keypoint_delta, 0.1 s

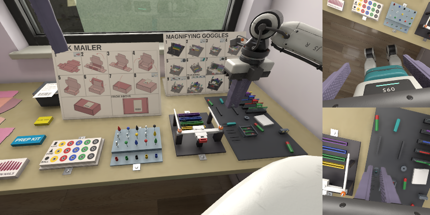R 264 329 412, -1 100 1, 99 1 15, 18. L -151 31 96, 0 100 0, 84 0 55, 128. Base. Head -33 40. Camera 417, 0 64 77, 100 0 0

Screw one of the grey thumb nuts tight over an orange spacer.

R462482482520501496483501498 L500500500 B500500500 E500500
